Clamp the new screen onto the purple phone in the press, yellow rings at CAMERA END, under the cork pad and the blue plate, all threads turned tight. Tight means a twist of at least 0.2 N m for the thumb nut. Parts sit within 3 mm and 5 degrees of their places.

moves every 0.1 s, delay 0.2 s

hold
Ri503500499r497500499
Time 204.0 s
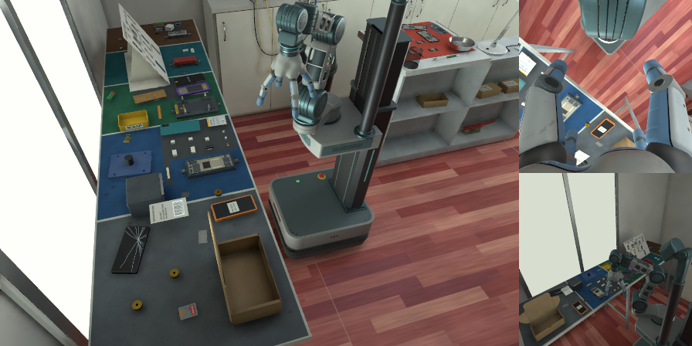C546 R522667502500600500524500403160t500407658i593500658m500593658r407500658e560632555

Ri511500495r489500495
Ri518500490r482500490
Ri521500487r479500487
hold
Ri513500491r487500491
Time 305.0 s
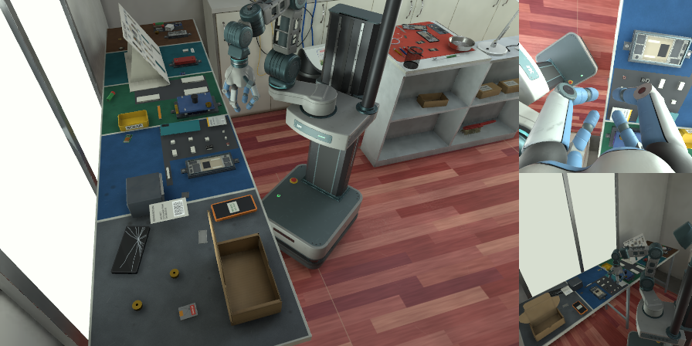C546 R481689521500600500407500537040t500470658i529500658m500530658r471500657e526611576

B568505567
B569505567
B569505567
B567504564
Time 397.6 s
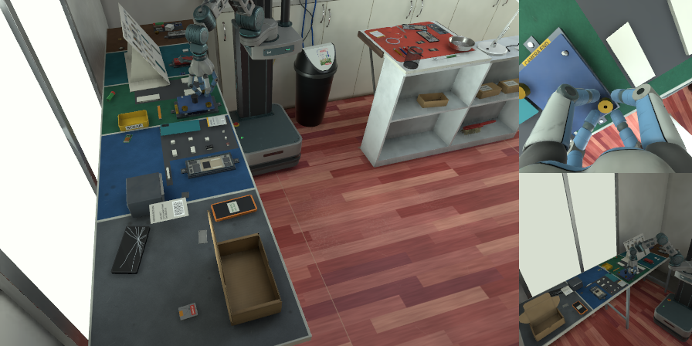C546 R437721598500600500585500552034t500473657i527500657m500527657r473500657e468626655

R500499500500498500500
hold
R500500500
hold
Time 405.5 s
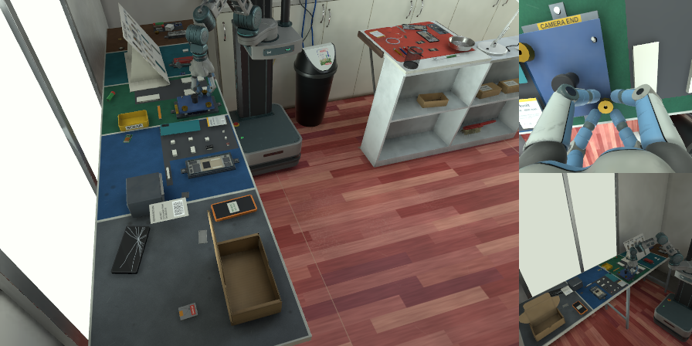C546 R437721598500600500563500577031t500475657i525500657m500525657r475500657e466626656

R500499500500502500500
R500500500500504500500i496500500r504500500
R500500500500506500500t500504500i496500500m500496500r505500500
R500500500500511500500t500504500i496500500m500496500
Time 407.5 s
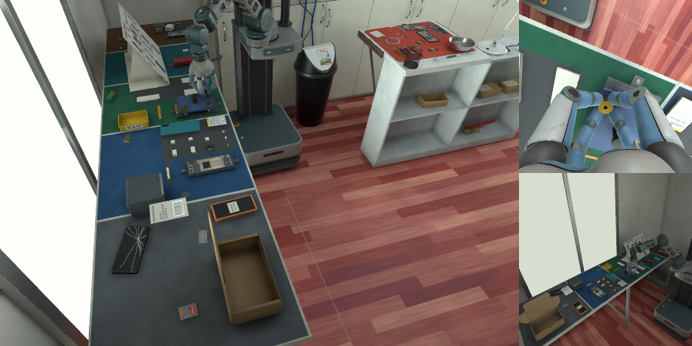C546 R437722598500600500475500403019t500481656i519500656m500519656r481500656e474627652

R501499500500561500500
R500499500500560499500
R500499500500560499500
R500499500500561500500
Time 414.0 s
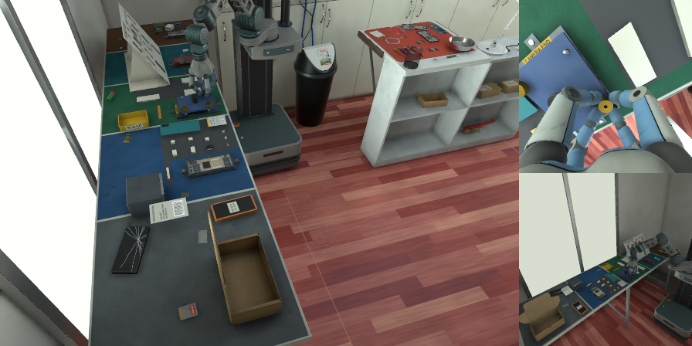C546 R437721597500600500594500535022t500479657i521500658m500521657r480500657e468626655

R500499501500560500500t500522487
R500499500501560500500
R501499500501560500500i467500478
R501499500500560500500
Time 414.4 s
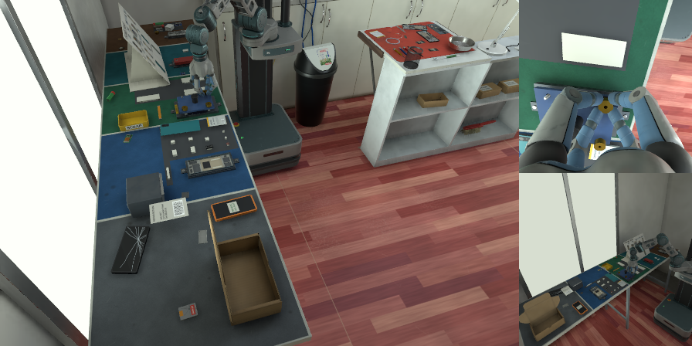C546 R437721598500600500588500452019t500481656i519500657m500519656r481500656e470626654

R501499500500560500500
R500499500500560500500
R500499500500560500500
R500499500500560500500
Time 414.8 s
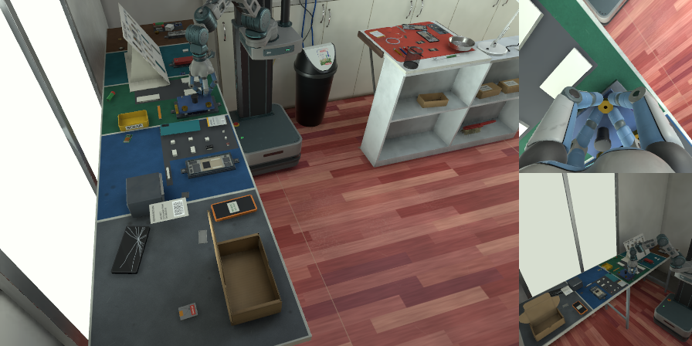C546 R437722598500600500520500402019t500481656i519500657m500519656r481500656e472627653

R500499500500560500500
R501499500500560500500
R501499500500560500500
R500499500500560500500
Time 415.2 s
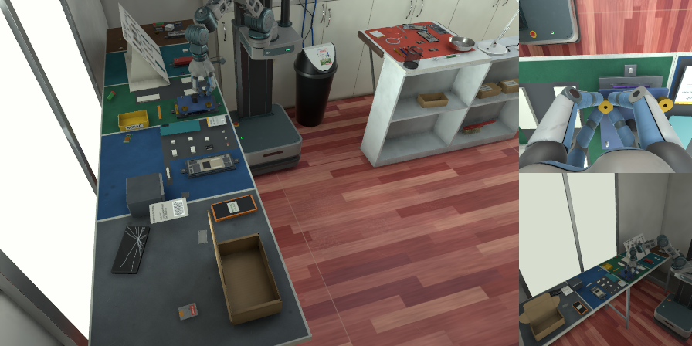C546 R437722598500600500439500421019t500481656i519500657m500519656r481500656e474628652

R500499500500560500500
R500499500500560500500t500519490i469500481m501471482r527500483
R500499500500560500500t500519489i468500479m501470481r529500481
R500499500500560500500t500518490i470500481m501472482r527500483
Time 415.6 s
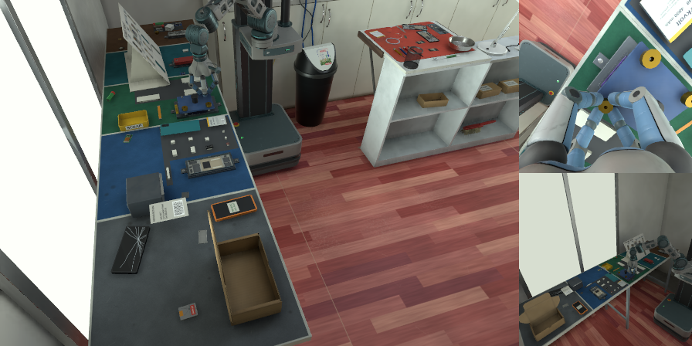C546 R437722598500600500400500495019t500481656i519500657m500519656r481500656e476629651

R500499500500561500500t500514493i476499486m501478487r521499488
R500499500500561500500t500516492i473499484m501474485r525499486
R500499500500561500500t500518490i470499481m501471482r528499483
R500499500500561500500t500520488i467500478m501468479r531500479
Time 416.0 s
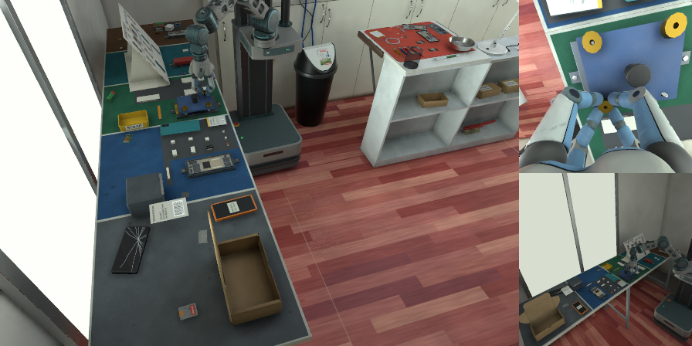C546 R437721598500600500431500572019t500481656i519500657m500519657r481500656e478630651

R500499500500561500500m501468479
R501499501500548500500t500520489m501468479
R501500501500526500500t500517491i471500481m501470481r528500482
Rt500519489i467500478m501467478r531500479
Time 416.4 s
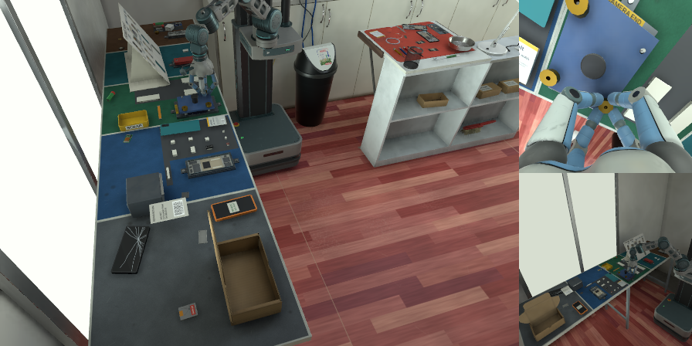C546 R437721597500600500507500600019t500482656i519500657m500520657r481500656e479631650

Rm501467478
Rm501467478
Rt500515493i475500485m501475485r525500486
Rt500505498i491500496m500491496r509500496
Rt500499500i501500500m500501500r499500500
Rt500497500i503500500m500503500r497500500
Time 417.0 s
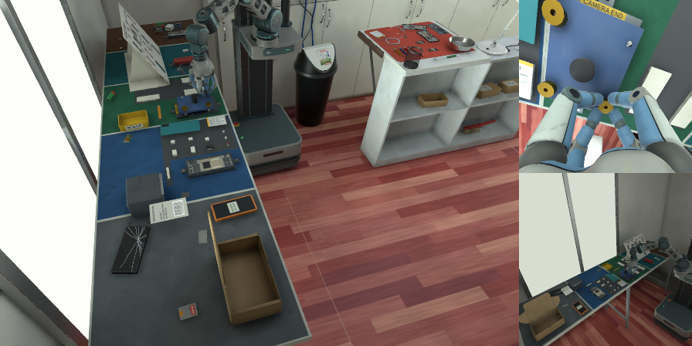C546 R437721597500600499519501598019t500482656i519500657m500520657r481500657e480631650

R500500501t500495500i504500500m500505500r495500500
Rt500493500i507500500m500507500r493500500
Rt500492501i507500500
Rt500496501i505500500m500503500
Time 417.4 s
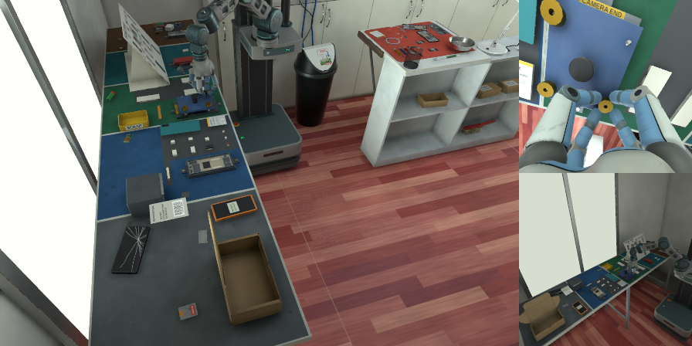C546 R437721598500600500521500598028t500477656i523500657m500524657r477500657e480631650

Ri502500500
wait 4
R501501500
hold
hold
R496489508500494500500i499500500
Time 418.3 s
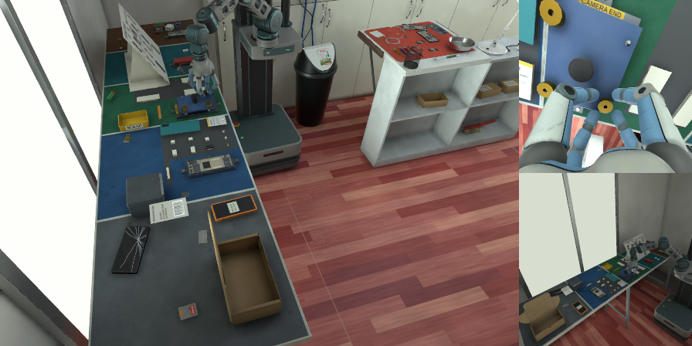C546 R437721598500600500521500598037t500472657i529500657m500528657r472500657e480631650

R490479518500488500500t500504499i494500498m500494498r505500498
R481481536500482500500t500508497i488500495m500488495r512500496
R474491549500478500500t500512495i482500492m500482492r517500492
R469497557500476500500t500498501i503500502m500503502r497500502
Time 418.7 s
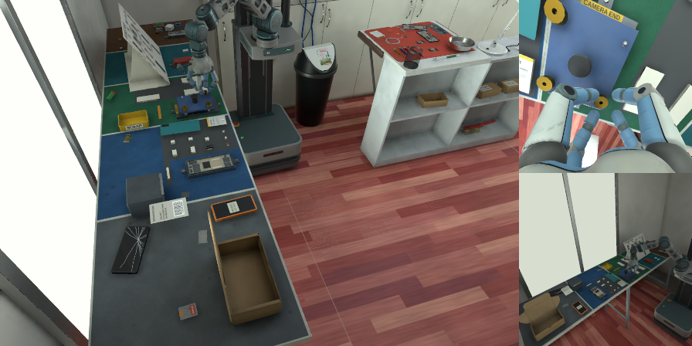C546 R435717601500600499513501599036t500472657i527500657m500527657r472500657e480629653

R469499559501475500500
R469500560501475500500
R469500560501474500500
R469499560500474500500
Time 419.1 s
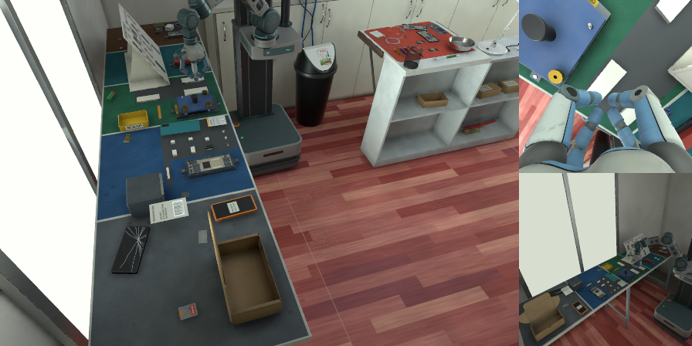C546 R424715623500600499479501598026t500476656i521500655m500521655r478500655e477622664

R469499559500474500500
R469500559501475500500m500501500
R469501559501475500500
R469500559501474500500
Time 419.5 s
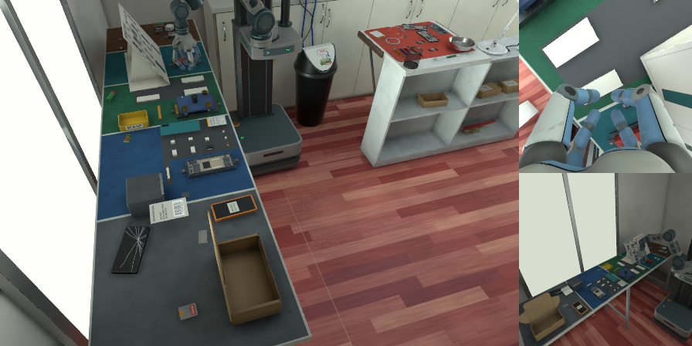C546 R411715648500600499445501584034t500474657i526500658m500526657r473500657e471619675

R469499560500474500500
R469500559500475500500
R469500559500475500500e475507522
R469500559501474500500e473507523
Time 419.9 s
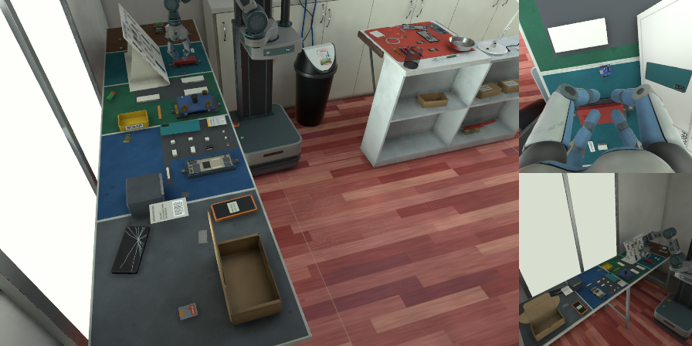C546 R398715673500600499419500558034t500474657i526500658m500527657r473500657e462619685

R469500559501474500500e472507525
R469500559500475500500
R469500559500475501500
R469500559500474501500
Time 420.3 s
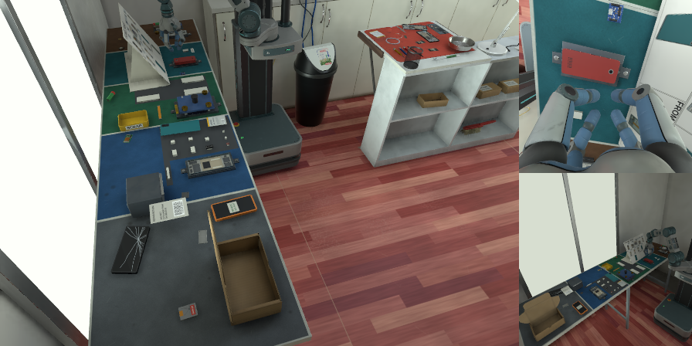C546 R385715698501600500403501525034t500474657i526500658m500527657r473500657e451621695

R469500559501474500500
R469500560501475500500
R469500559500475501500
R469500559500474501500
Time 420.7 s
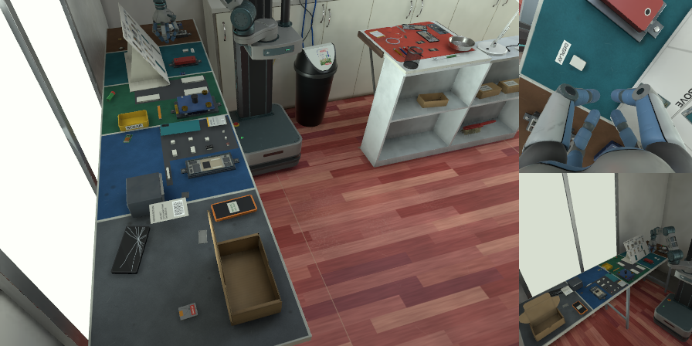C546 R372715723501600500401501489034t500474657i526500658m500527657r473500657e438625708

R469501559500474501500
R469501559500475501500
R470501558500476501500
R473501553500477500500
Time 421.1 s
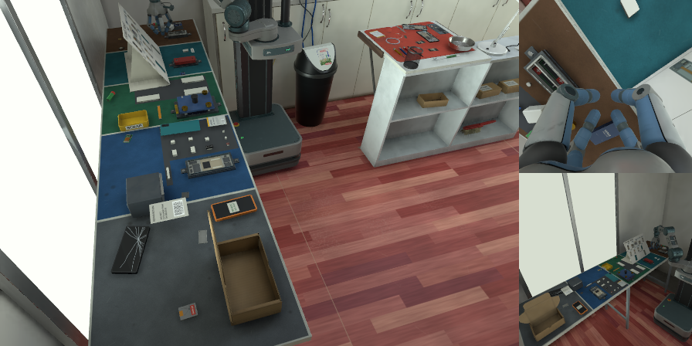C546 R360715747501600500411500454034t500474657i526500658m500527657r473500657e425633725

R477504545501480500500
R483510532501484501500
R489514519500488501500
R495510508500494501500
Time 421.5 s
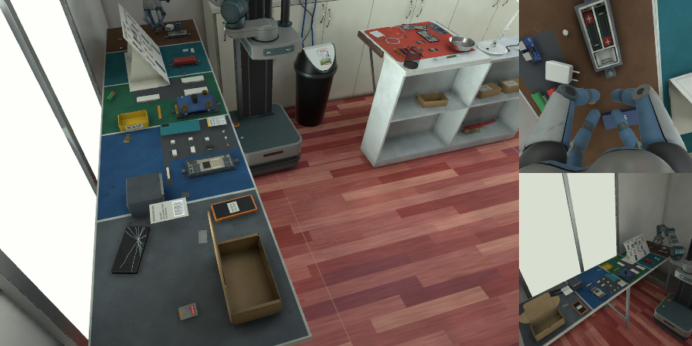C546 R349716770501600500431501428034t500474657i526500658m500527657r473500657e414644742

R499503503500498501500
hold
hold
hold
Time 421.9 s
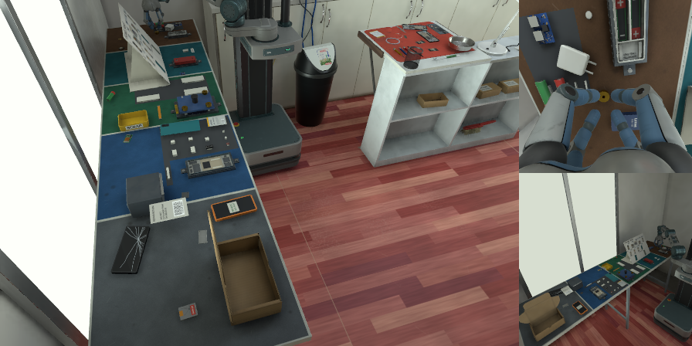C546 R346720775501600500439500420034t500474657i526500658m500527657r473500657e412648747

R499510500
R498519500
R498523500
R498519500
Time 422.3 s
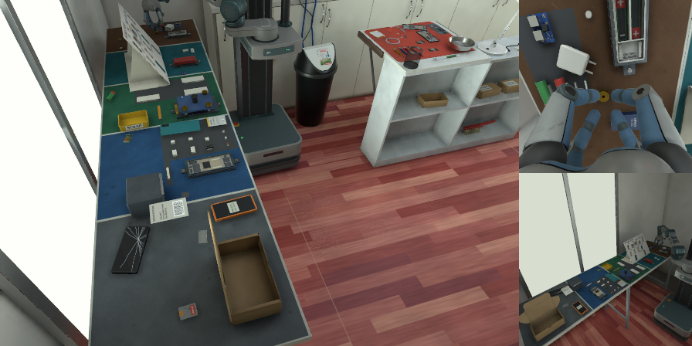C546 R346721775500600500439500420034t500474657i526500658m500527657r473500657e412649747

R500513500
R500508500
hold
hold
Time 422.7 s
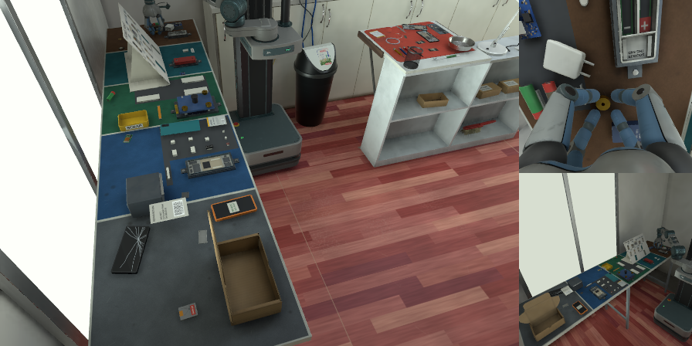C546 R345729775500600500439500421034t500474657i526500658m500527657r473500657e410652747

R500500500
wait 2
Rt500504500i495500500m500495500r505500500
hold
Rt500505500i495500500m500495500r505500500
Rt500505500i495500500m500495500r505500500
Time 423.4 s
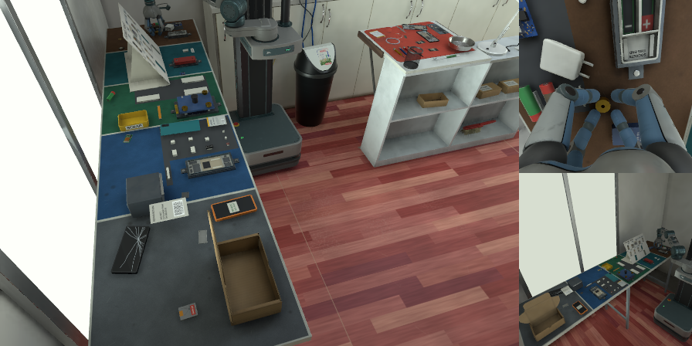C546 R345730775500600500439500421033t500474657i526500658m500526657r474500658e410652747

Rt500499500i495500500m500495500r505500500
Rt500498500i495500500m500495500r506500500
Rt500505498i494500497m500494497r507500497
Rt500513494i483500490m500483490r518500490
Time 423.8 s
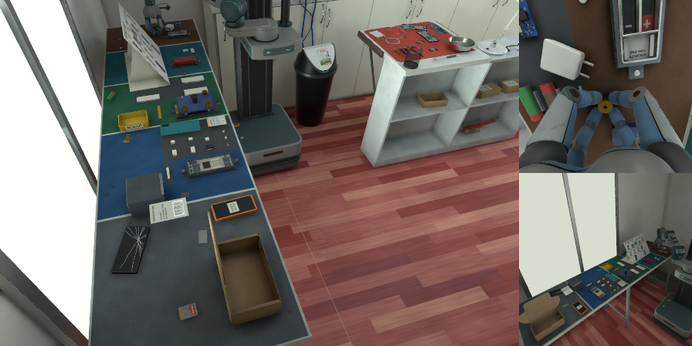C546 R345730775500600500439500421023t500479658i521500658m500521658r478500658e410652747

Rt500520491i473500483m500474484r528500483
Rt500519490i471500481m500472482r529500481
Ri472500482
Rr528500482
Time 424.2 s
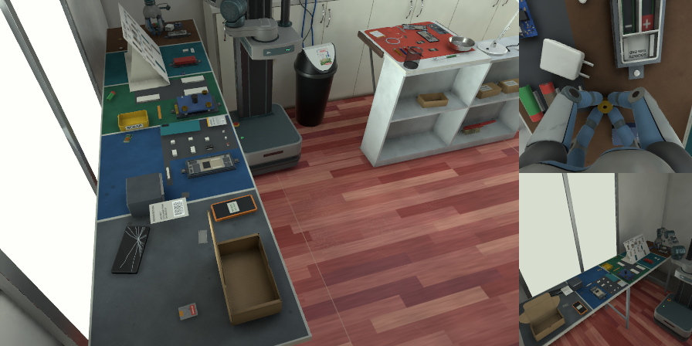C546 R345730775500600500439500421019t500480656i519500657m500519657r480500657e410652747

hold
hold
R500482500
R501465496
R505457480
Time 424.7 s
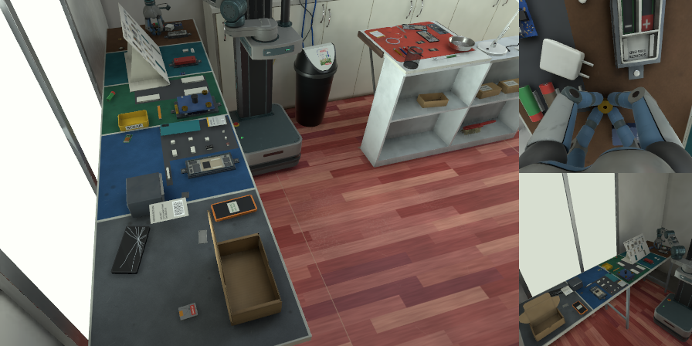C546 R345730775500600500439500421019t500481656i519500657m500519657r481500657e410652747

R510460460
R514469444
R518478438
R520484437
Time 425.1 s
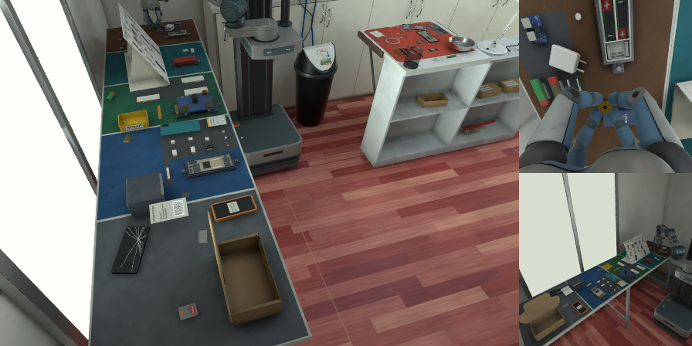C546 R347715767500600500439500421019t500481656i519500657m500519657r481500657e414643741

R521486437
R522489436
R523492436
R524497436i472501483r528501483
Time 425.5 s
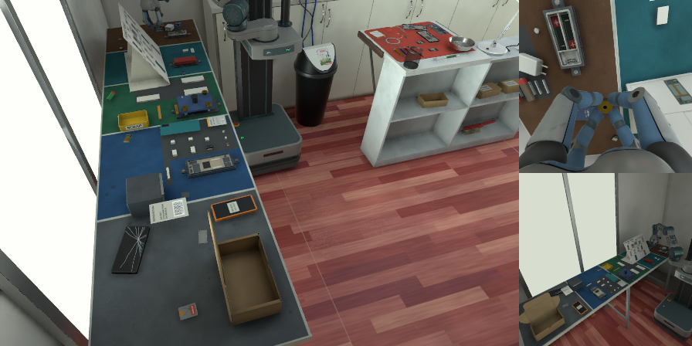C546 R354707741500600500439500421019t500481656i519500657m500519657r481500657e424631723

R525500437500499500500
R526503437500495500500i472501483r528501483
R527504437500489499500i472501483r528501483
R528504438500477499500i472501483r528501483
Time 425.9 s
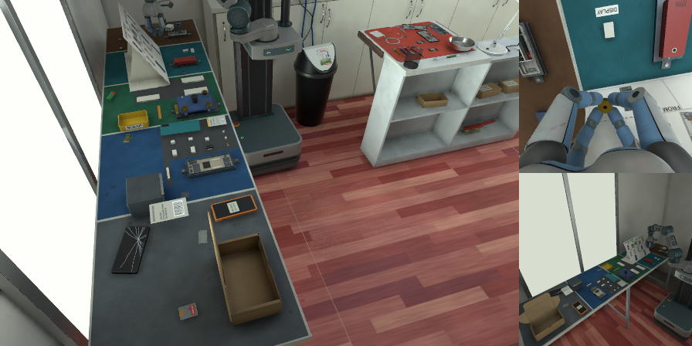C546 R364705714499600500440500420019t500481656i519500657m500519657r481500657e435625707

R528504438500465499500i472502483r528502483
R529504438500459500500i472502483r528502483
R529505438500458500500i472502483r528502483e520497473
R529505439499458500500i472502483r528502483e519499473
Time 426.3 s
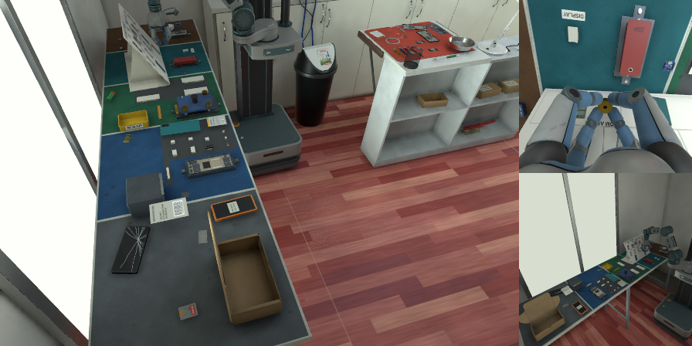C546 R375707688500600501467501406019t500481656i519500657m500518657r481500657e444621694

R529505439499458499500i472502483r528502483e517500475
R529504439500459500500i472502483r528502483
R528505438500459500500i472502483r528502483
R528505437500459500500i472502483r528502483
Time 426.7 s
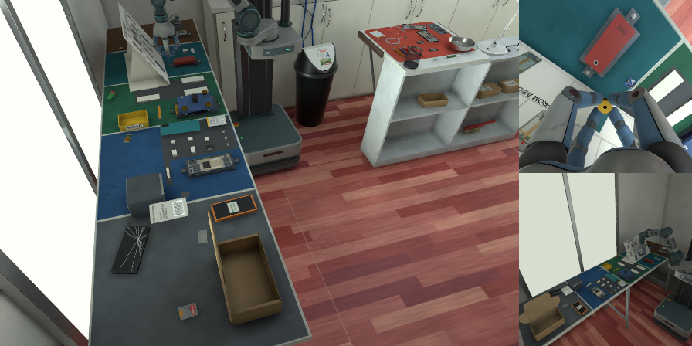C546 R387709662500600500527500404019t500481656i519500657m500518657r481500657e452620683

R527505437499458500500i472502483r528502483
R525504437499458500500i472502483r528502483
R524504437500459500500i472502483r528502483
R522505436500459500500t500519490i472502483r528502483
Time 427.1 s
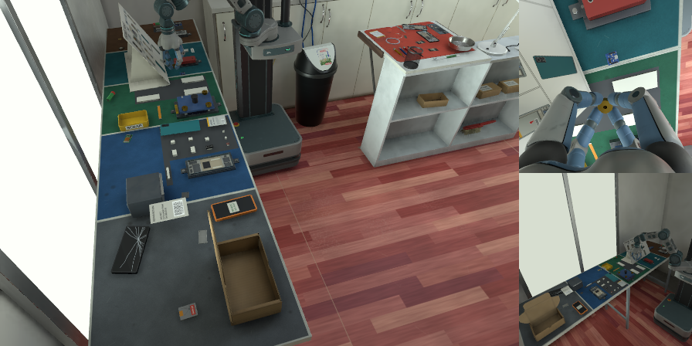C546 R399711636500600500577500436019t500481656i518500657m500518657r481500657e456622672

R520505437499460500500i472502483r528502483
R517505442499463500500i472502483r528502483
R513505449499467500500i472503483r528503483
R508506460499474500500i472503483r528503483
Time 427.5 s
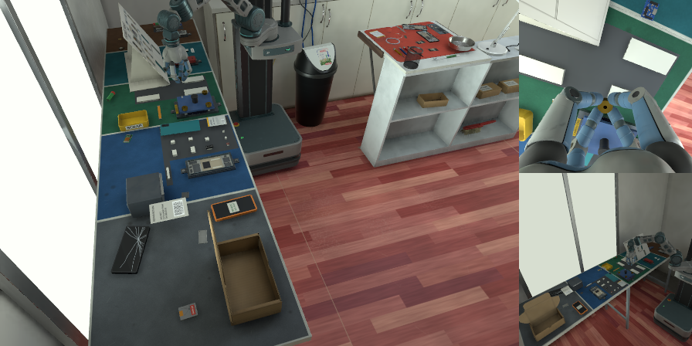C546 R408713609500600500599500490019t500481656i518500657m500519657r481500657e457629659

R504507472499481500500i472503483r527503483
R501505485499490500500i472503483r527503483
R500502495499496500500i472503483r527503483
Ri472503483r527503483
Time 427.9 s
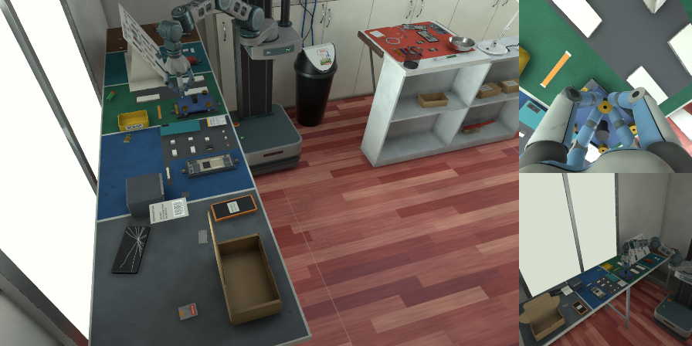C546 R412716592500600500596500529019t500481656i518500657m500519657r481500657e455639649

Ri472503483r527503483
R500500500i472503483r527503483
R500502500500489500500i472503483r527503483
R500505500500468501500i472503483r527503483
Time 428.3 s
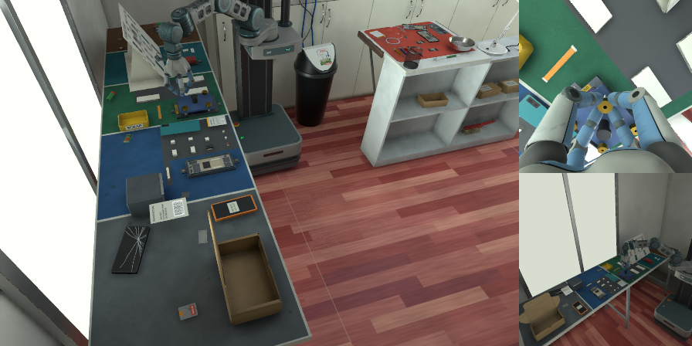C546 R412716591500600500595500533019t500481656i518500657m500519657r481500657e454641648

R499508501500464501500i472503483r527503483
R499507501500479500500i472503483r527503483
R500506501i473503483r527503483
R500505500i473503483r527503483
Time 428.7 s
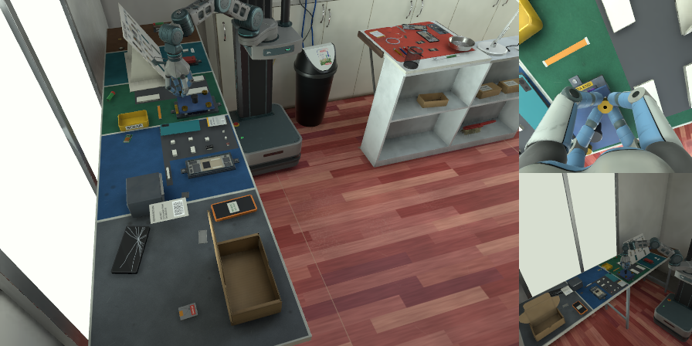C546 R412718591500600500579501562019t500481656i518500657m500519657r481500657e454640649

R500504500i472503483r527503483
R500502500i472503483r527503483
Ri472504483r527504484
Ri473504483r527504483
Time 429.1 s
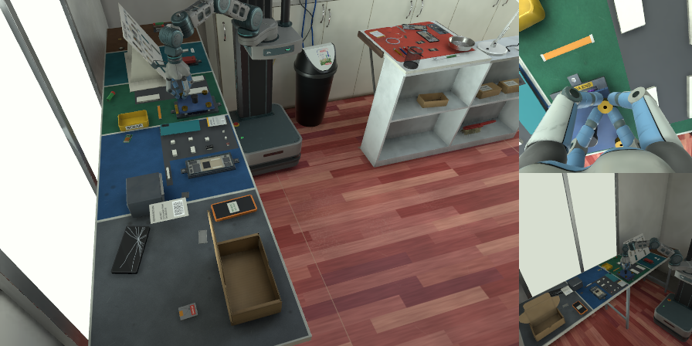C546 R412721591500600500575500566019t500481656i518500657m500519657r481500657e453641648

Ri473504483r527504483
R500501500500504500500t500520489i471504482m500471482r529504483
R500501500500525500500t500520488i470504481m500470480r529504481
R500501500500548500500i470504481r530504481
R500501500501560500500i470504481r530504481
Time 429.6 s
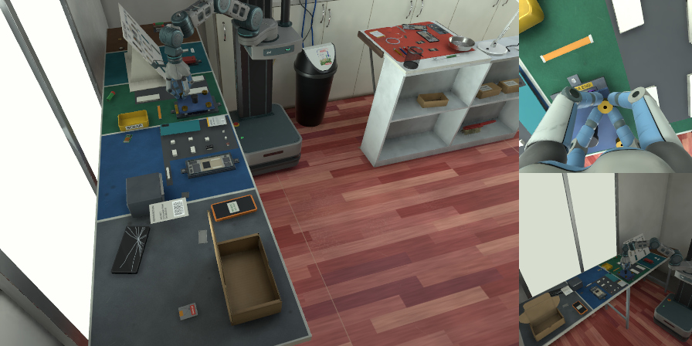C546 R412721591500600499579501561018t500481656i518500657m500519657r481500657e453641649

R500501500501563500500i470504481r530504482
R500501500500563500500i470504481m501470481r530504481
R500501500500563500500i470504481m501471481r530504481
R500501500500563500500i470504481r530504481
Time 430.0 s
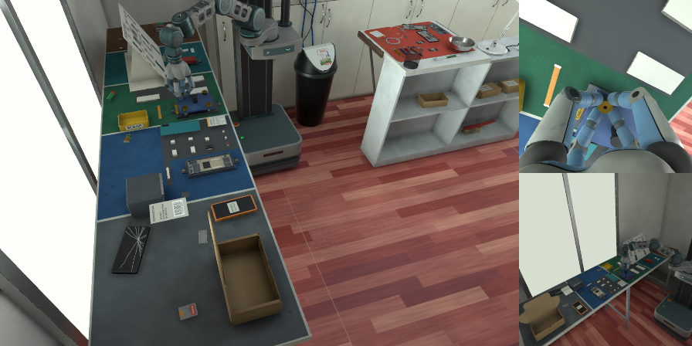C546 R412721591500600500598500482018t500481656i518500657m500519657r481500657e455642647

R500501500500563500500i470504481m501470480r530504481
R500501500500562500500i470504481r530504482
R500501500500562500500t500520489i470504481m501470481r530504481
R500501500500563500500i470504481r530504481
